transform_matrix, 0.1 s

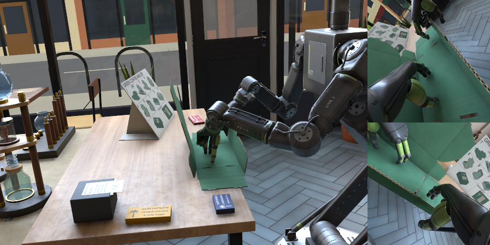R 413 -160 814, 0 0 -100, 100 -2 0, 70, tips 15 4 125, 24 89 126, 6 89 125, -10 40 67, -22 39 59. L 514 38 798, 15 0 -99, -10 99 -2, 67, tips 15 -6 124, 24 -87 125, 6 -88 125, -10 -41 64, -21 -40 58. Base. Camera 641 1320 1329, -3 -96 -29, -100 5 -7
right matrix: 0.021 1.000 0.003 0.413 1.000 -0.021 0.005 -0.160 0.005 0.003 -1.000 0.814; gripper: 0.070; thumb: 0.015 0.004 0.125; index: 0.024 0.089 0.126; middle: 0.006 0.089 0.125; ring: -0.010 0.040 0.067; little: -0.022 0.039 0.059
left matrix: -0.984 -0.101 0.147 0.514 -0.102 0.995 -0.001 0.038 -0.146 -0.016 -0.989 0.798; gripper: 0.067; thumb: 0.015 -0.006 0.124; index: 0.024 -0.087 0.125; middle: 0.006 -0.088 0.125; ring: -0.010 -0.041 0.064; little: -0.021 -0.040 0.058
base: 0.000 0.000 0.000

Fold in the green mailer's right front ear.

right matrix: 0.021 1.000 0.002 0.413 1.000 -0.021 0.005 -0.159 0.005 0.002 -1.000 0.814; thumb: 0.015 0.004 0.124; little: -0.021 0.039 0.059
left matrix: -0.985 -0.103 0.142 0.513 -0.105 0.995 -0.006 0.040 -0.140 -0.020 -0.990 0.789; gripper: 0.068; thumb: 0.015 -0.005 0.124; index: 0.024 -0.089 0.125; middle: 0.006 -0.087 0.125
